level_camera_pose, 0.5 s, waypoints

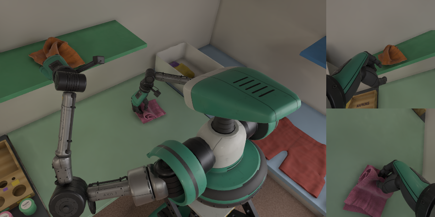R -19 978 907, 29 94 15, -83 33 -46, 6, tips 16 39 122, 21 59 124, 4 60 124, -13 58 121, -28 60 109. L -285 545 648, -13 86 49, 67 45 -59, 20, tips 15 -23 124, 15 -71 126, 6 -44 74, -10 -40 66, -21 -39 60. Base. Camera 1015, 6 72 69, 100 -9 0
R495745477529594515417533454006t500500500i500500500m500500500r500500500l500500500 L429636412487586549567545441020t500500500i500500500m500500500r500500500l500500500 B500500500

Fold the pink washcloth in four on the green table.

R496744477531594516418534455000t502514495i500491498m500495499r500497500l500497500 Lt500499500i499501500l500500501
